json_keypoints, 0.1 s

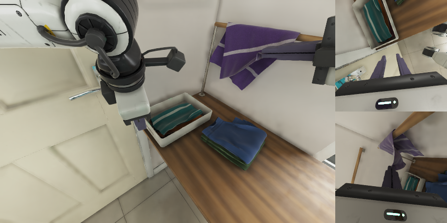R 541 -292 351, 90 33 -30, -19 -32 -93, 2. L 407 80 211, 34 6 -94, -88 -33 -34, 38. Base. Head 0 42. Camera 154 0 468, 74 0 -67, 0 -100 0
{"right": {"points": [432.9, -331.0, 387.0, 542.7, -288.4, 361.6, 538.6, -295.5, 341.2]}, "left": {"points": [366.7, 73.0, 323.7, 381.9, 70.4, 201.2, 432.9, 89.7, 220.9]}, "base": [0.0, 0.0, 0.000], "head": [0.000, 0.734]}

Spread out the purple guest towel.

{"right": {"points": [427.8, -326.7, 416.4, 537.1, -282.5, 391.9, 532.4, -286.1, 372.7]}, "left": {"points": [366.5, 73.0, 323.8, 381.8, 70.3, 201.3, 432.8, 89.6, 221.0]}, "base": [-0.2, 0.0, 0.000], "head": [-0.002, 0.733]}
